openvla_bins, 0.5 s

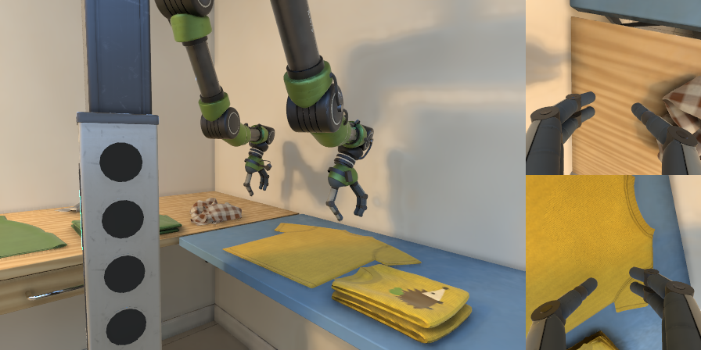R 260 116 1028, 19 98 10, 95 -21 23, 44, tips 0 -31 146, 12 30 147, -12 30 147. L -25 61 1448, 9 92 38, -68 33 -66, 50, tips 0 34 146, 12 -33 147, -12 -33 147. Base. Camera 1133, 2 -99 -12

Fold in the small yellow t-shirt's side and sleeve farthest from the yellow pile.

81 133 132 136 173 117 61 128 128 128 128 128 128 128 128 128 153 133 111 144 75 96 63 128 123 127 128 132 128 128 132 128 128 128 128
